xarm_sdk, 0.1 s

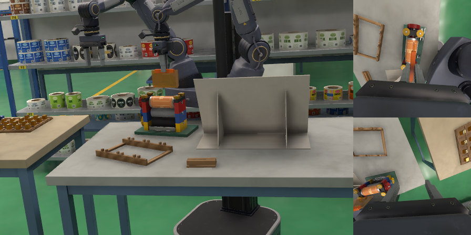R 425 -378 321, 0 0 -100, 0 -100 0, 70. L 307 -105 279, 0 0 -100, -99 -16 0, 11. Base. Camera 1878 925 565, -82 -51 -26, -51 85 -8
right.set_servo_cartesian([425.0, -377.9, 321.3, 179.9, 0.1, -0.2])
right.set_gripper_position(538)
left.set_servo_cartesian([306.7, -105.4, 279.3, -179.8, 0.0, -80.7])
left.set_gripper_position(86)
base.move(0.0, 0.0, 0.0)

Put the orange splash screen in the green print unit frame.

right.set_servo_cartesian([424.9, -378.1, 321.3, 179.9, 0.1, -0.2])
left.set_servo_cartesian([264.9, -124.0, 248.7, -179.9, 0.1, -81.7])
left.set_gripper_position(4)
